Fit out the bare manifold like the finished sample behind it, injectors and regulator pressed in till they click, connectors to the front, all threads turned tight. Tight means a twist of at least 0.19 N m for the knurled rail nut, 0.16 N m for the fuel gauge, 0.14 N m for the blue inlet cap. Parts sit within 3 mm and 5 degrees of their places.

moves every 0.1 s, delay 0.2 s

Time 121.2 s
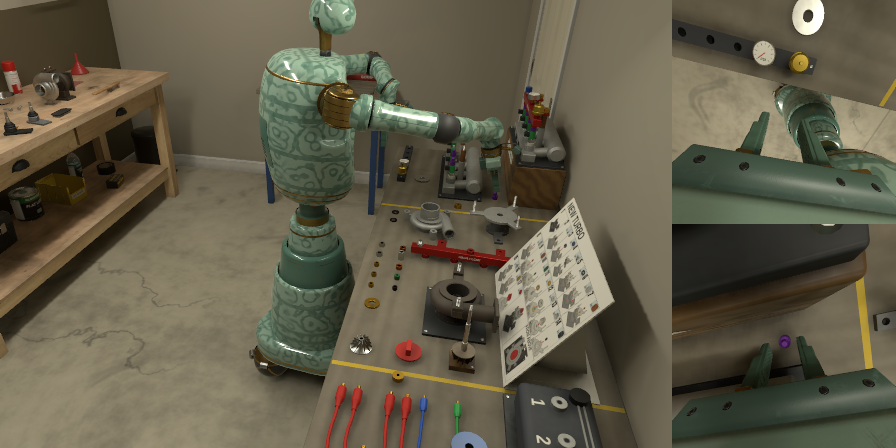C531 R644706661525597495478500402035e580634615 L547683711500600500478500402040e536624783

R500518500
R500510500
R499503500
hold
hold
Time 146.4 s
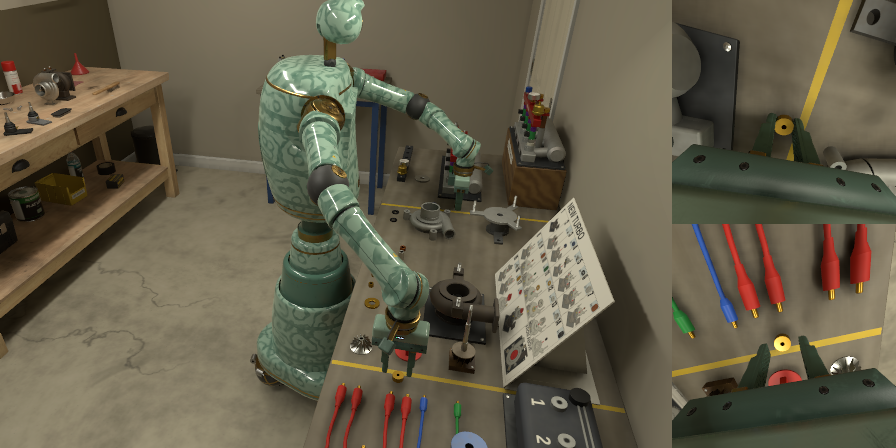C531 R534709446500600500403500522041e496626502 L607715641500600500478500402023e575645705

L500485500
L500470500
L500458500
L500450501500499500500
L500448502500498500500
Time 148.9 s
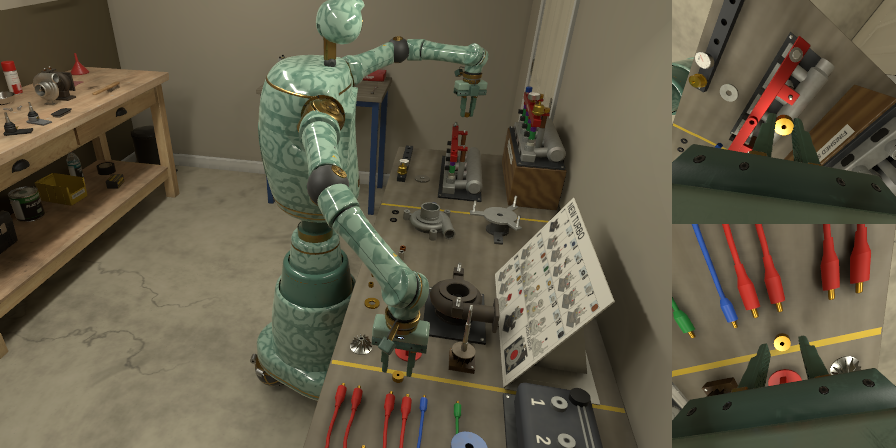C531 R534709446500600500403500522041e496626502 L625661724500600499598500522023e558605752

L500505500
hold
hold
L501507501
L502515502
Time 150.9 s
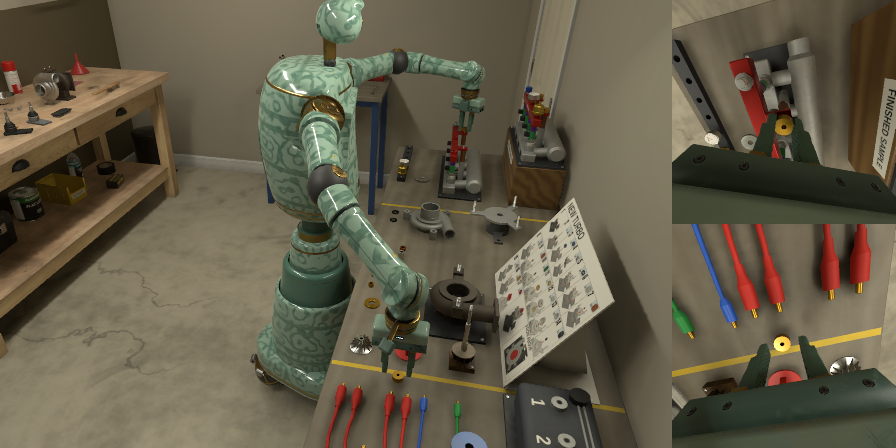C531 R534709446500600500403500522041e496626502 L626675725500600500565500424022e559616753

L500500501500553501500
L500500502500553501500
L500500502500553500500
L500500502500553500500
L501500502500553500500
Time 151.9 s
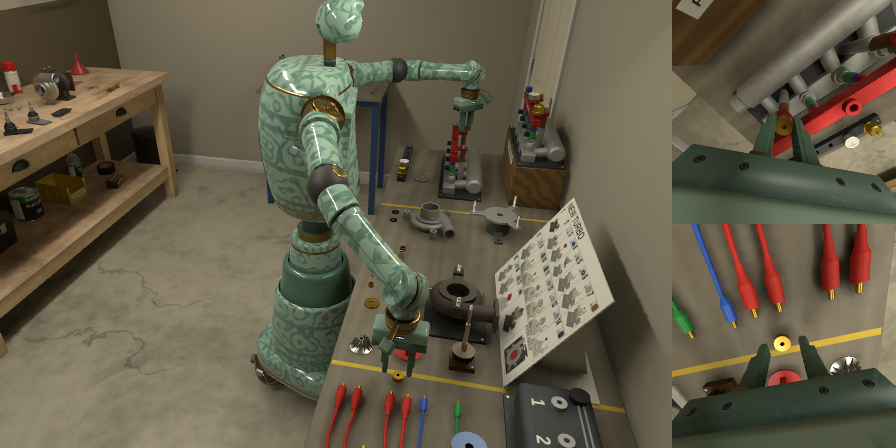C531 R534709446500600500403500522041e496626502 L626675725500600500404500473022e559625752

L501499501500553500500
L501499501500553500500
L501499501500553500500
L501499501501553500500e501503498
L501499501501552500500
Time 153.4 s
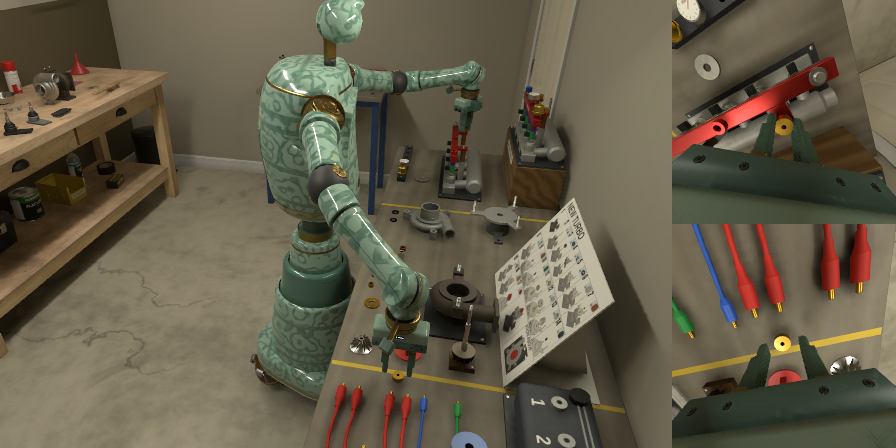C531 R534709446500600500403500522041e496626502 L626675725500600499585500553022e559636749

hold
L500499501501500500512
hold
L500499500
hold
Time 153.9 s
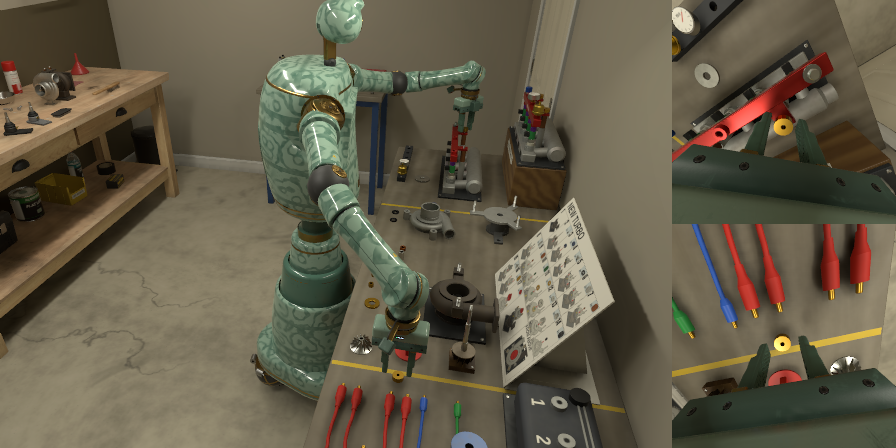C531 R534709446500600500403500522041e496626502 L626675726500600500586500552034e559636749

L500500499500488500500
L500500500500467500500
L500500500500453499500
L500500500500449499500
L499500500500448500500
L499500500499448500500
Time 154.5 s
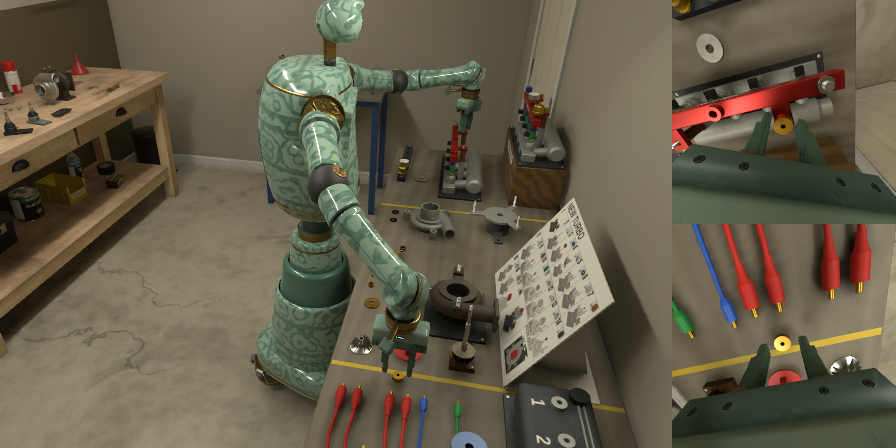C531 R534709446500600500403500522041e496626502 L626675725500600500549500587034e559633750

L500500500500448499500
L500499500500448499500
L499499500500448500500
L499499501500448500500
L500500501500448500500
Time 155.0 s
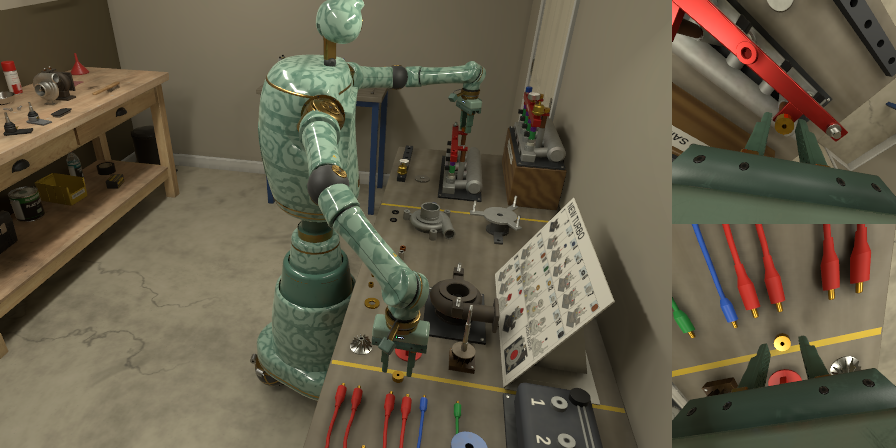C531 R534709446500600500403500522041e496626502 L626675725500600500454500589034e559629751

L500499500500448500500
L499499500500448500500
L499499500500449499500
L499500500500448500500
L500500500500448500500
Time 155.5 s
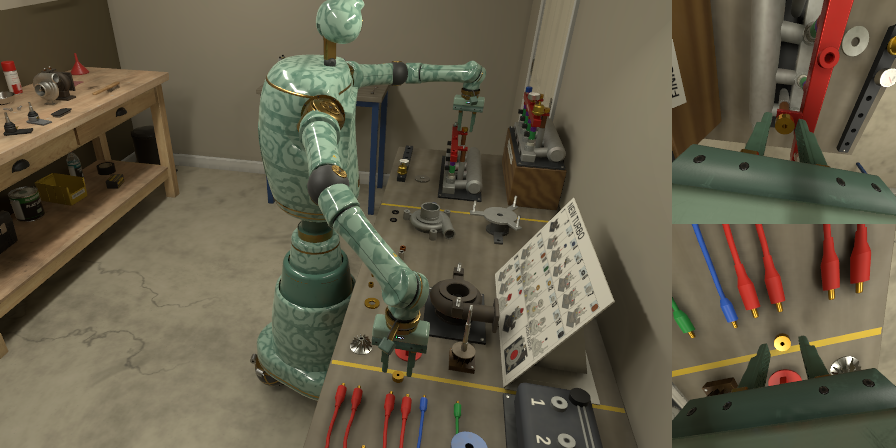C531 R534709446500600500403500522041e496626502 L626675725500600500401500512034e559626752

L500500500500449500500
L500499500500448500500
L499499501500448500500
L499499500500448499500
L499500500500448500500e500490501
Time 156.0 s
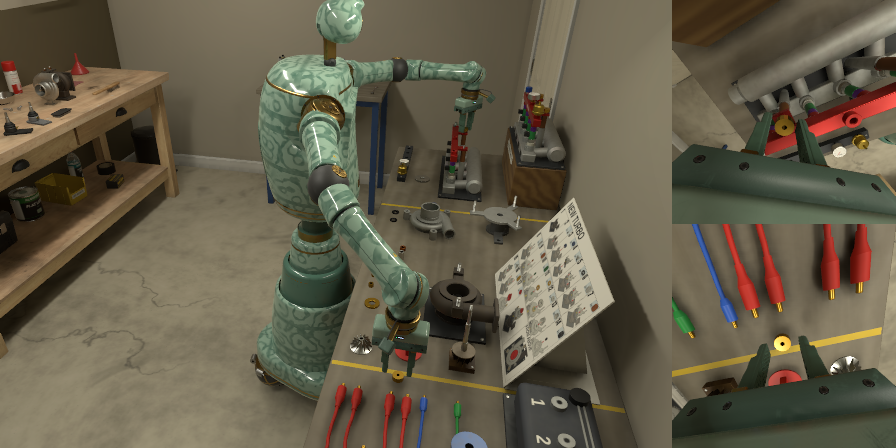C531 R534709446500600500403500522041e496626502 L627675725500600500435500424034e559622753

L500500500500448500500
L500499500500448500500
L500499500500448500500
L499499500500448500500
L499500500500449499500
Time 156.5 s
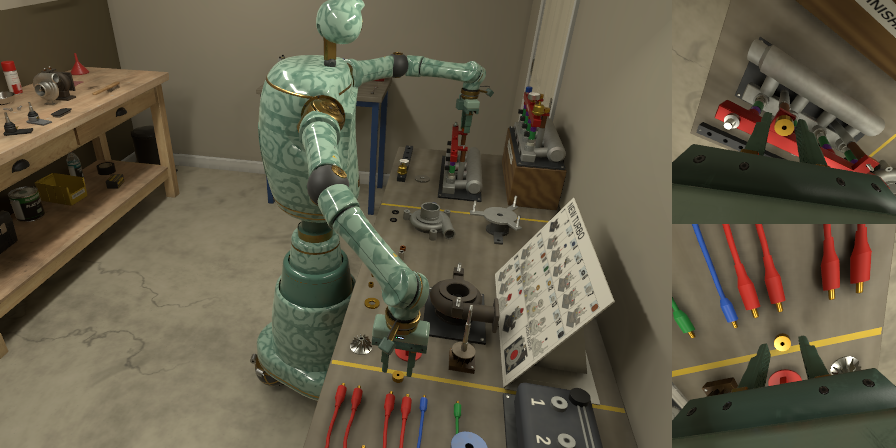C531 R534709446500600500403500522041e496626502 L626675726500600500528500404034e559618753

L500500500500448499500
L500499500500448500500
L500499500500460500500
L499500500500481500500
L499500500
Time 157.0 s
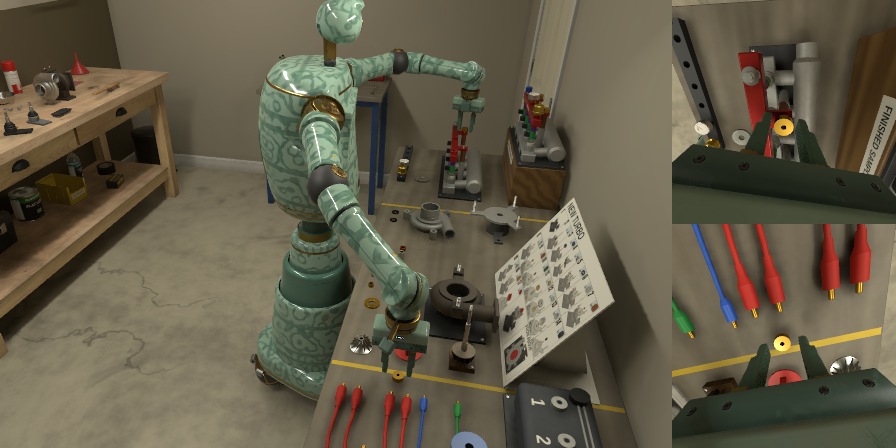C531 R534709446500600500403500522041e496626502 L627675725500600500595500467034e559615752

hold
L500499501500501500466
hold
hold
hold
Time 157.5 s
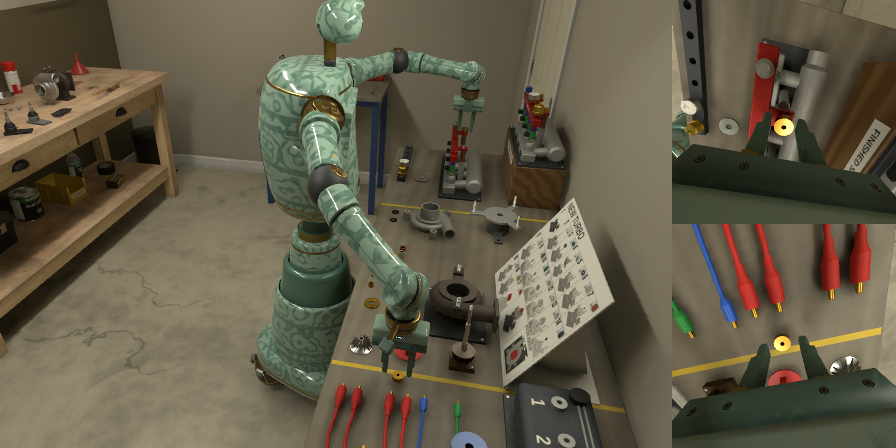C531 R534709446500600500403500522041e496626502 L626675726500600500597500476022e559615753

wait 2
L500499500500523500500
L500499500500546500500
L500499500500554500500
L500499500500555500500
L499499500500556500500e499504501
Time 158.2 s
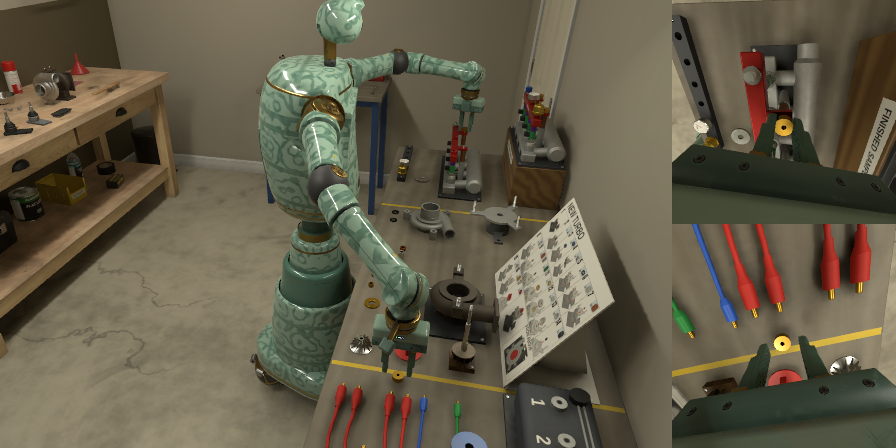C531 R534709446500600500403500522041e496626502 L626675726500600500578500437022e559617753

L499499500500556500500
L499499500500556501500
L499499501500556501500
L499499501500555500500
L499499501500555500500
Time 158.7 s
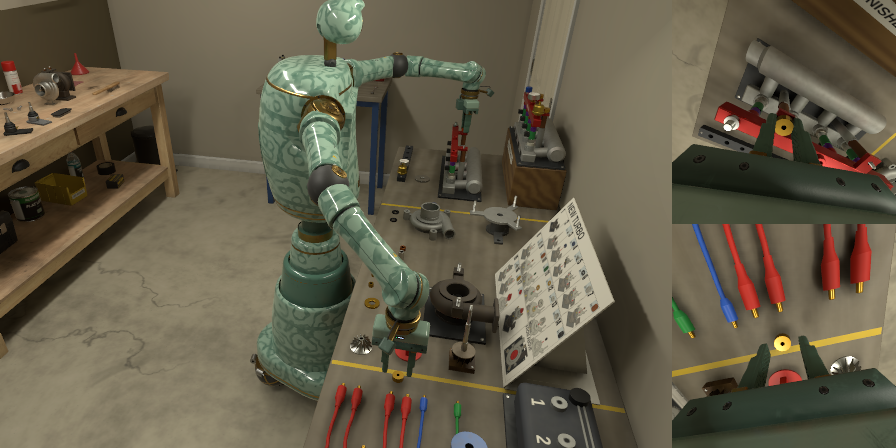C531 R534709446500600500403500522041e496626502 L626675725500600500484500401022e559621753

L500499501500555501500
L500499501500555501500
L500499501500556500500
L500499501500556500500
L500499502500555500500
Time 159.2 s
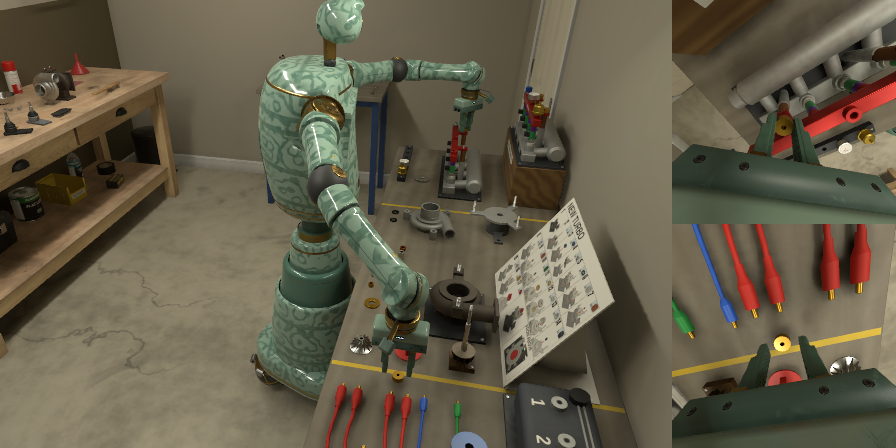C531 R534709446500600500403500522041e496626502 L626675725500600500407500464022e559625753

L500499502500555500500
L500499502501555500500
L501499501500555500500
L501499501500555500500
L501499501501555500500e501503498
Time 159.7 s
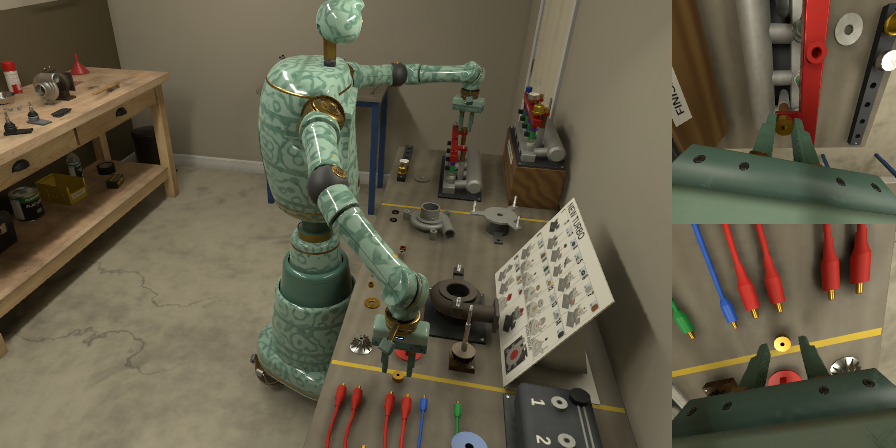C531 R534709446500600500403500522041e496626502 L626675725500600499422500563022e559629752

L501499501501556500500
L501499501500556500500
L501499501500555500500
L501499501501555500500
L501499500501556500500
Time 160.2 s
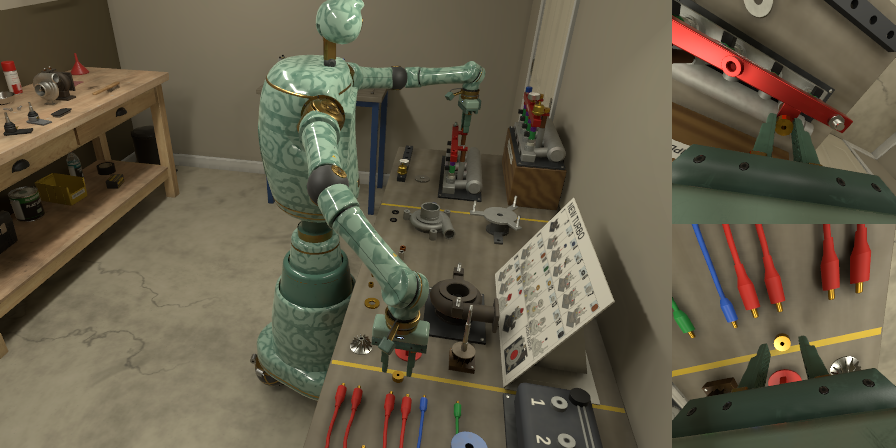C531 R534709446500600500403500522041e496626502 L626675725500600499515501599022e559632751

L501499500500552500500
L501499500500532500500
L501499500500511500500
hold
hold
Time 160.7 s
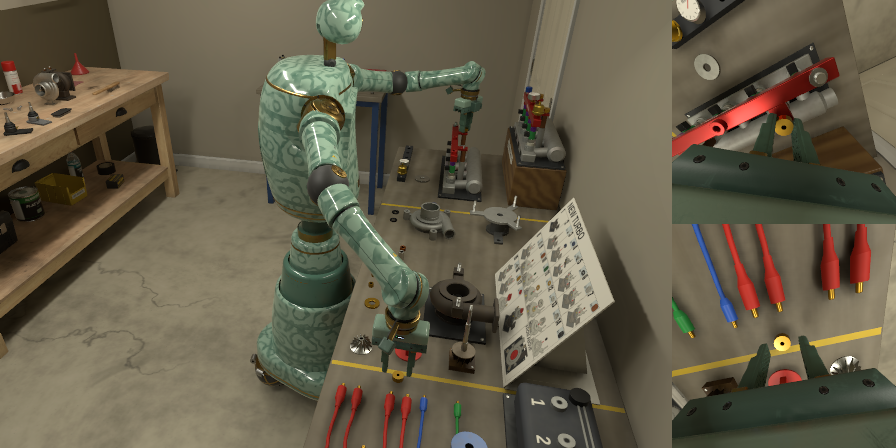C531 R534709446500600500403500522041e496626502 L626676725500600500582500557022e559636750

L501499500500500500512
hold
hold
hold
L499499500500488500500
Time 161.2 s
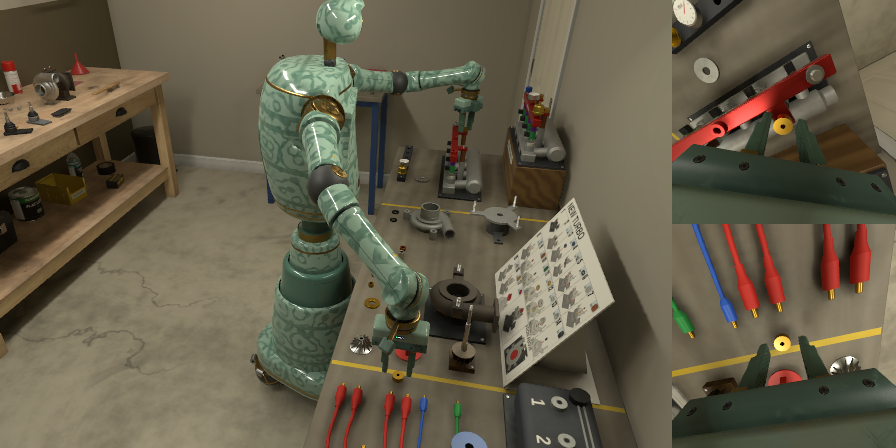C531 R534709446500600500403500522041e496626502 L627675725500600500583500556034e559635749

L499499500500467500500
L500500500500453500500
L500500500500449499500
L499500501500448500500
L499499501500448500500
